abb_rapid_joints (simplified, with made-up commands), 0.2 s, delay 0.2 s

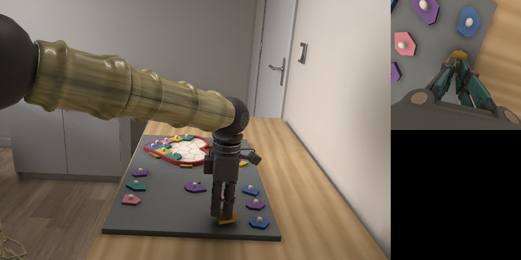R joints 141 77 23 101 -83 -71 -129, 627 -630 859, 0 1 -100, -57 -82 -1, 12. Torso joints 616. Base. Camera 163 -1203 1310, 52 79 -33, 84 -54 4
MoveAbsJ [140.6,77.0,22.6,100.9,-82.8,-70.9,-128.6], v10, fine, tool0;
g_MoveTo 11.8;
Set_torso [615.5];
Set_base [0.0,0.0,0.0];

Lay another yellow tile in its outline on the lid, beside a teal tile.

MoveAbsJ [137.5,70.6,25.4,102.7,-79.7,-68.8,-108.3], v300, fine, tool0;
g_MoveTo 0.0;
Set_base [0.2,0.1,0.0];
